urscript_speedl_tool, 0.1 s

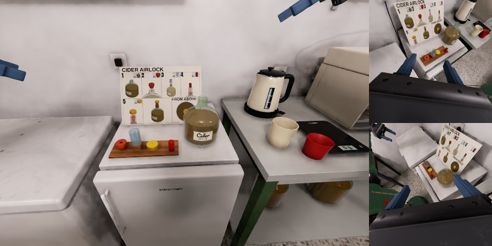R 254 -19 455, -78 60 18, 29 9 95, 110. L -376 90 345, 51 59 63, 77 2 -64, 69. Base. Camera 458, 0 55 84, 100 0 0

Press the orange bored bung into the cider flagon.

speedl(in_tool([-0.001, 0.005, 0.002, 0.00, 0.00, 0.00]), a=5) # right
rq_move(0) # right
speedl(in_tool([-0.080, 0.000, 0.229, -0.01, -0.03, -0.03]), a=5) # left
rq_move(107) # left
set_base([0.000, 0.000, 0.00])
